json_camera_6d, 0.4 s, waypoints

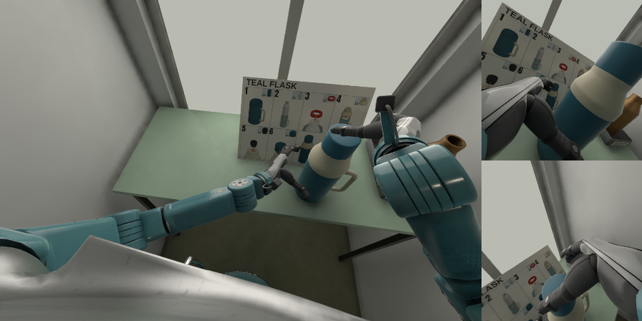R 254 -75 411, -23 -31 92, 96 -23 16, 96, tips 15 -11 123, 24 105 125, 6 105 126. L 197 31 592, 95 20 25, -2 82 -57, 96, tips 15 36 106, 21 -129 107, 4 -131 108. Camera 642, 0 -56 -83
{"right": {"position": [0.254, -0.075, 0.411], "rotation": [-0.160, -0.921, -0.354, 0.961, -0.227, 0.158], "gripper": 0.096, "thumb": [0.015, -0.011, 0.123], "index": [0.024, 0.105, 0.125], "middle": [0.006, 0.105, 0.126]}, "left": {"position": [0.197, 0.031, 0.592], "rotation": [0.314, -0.531, -0.787, -0.023, 0.825, -0.565], "gripper": 0.096, "thumb": [0.015, 0.036, 0.106], "index": [0.021, -0.129, 0.107], "middle": [0.004, -0.131, 0.108]}}

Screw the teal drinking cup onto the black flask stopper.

{"right": {"position": [0.256, -0.085, 0.385], "rotation": [-0.160, -0.922, -0.353, 0.961, -0.227, 0.157], "gripper": 0.096, "thumb": [0.015, -0.012, 0.124], "index": [0.024, 0.104, 0.124], "middle": [0.006, 0.104, 0.126]}, "left": {"position": [0.147, 0.015, 0.571], "rotation": [0.312, -0.530, -0.788, -0.026, 0.825, -0.565], "gripper": 0.096, "thumb": [0.015, 0.036, 0.106], "index": [0.022, -0.129, 0.107], "middle": [0.004, -0.131, 0.107]}}
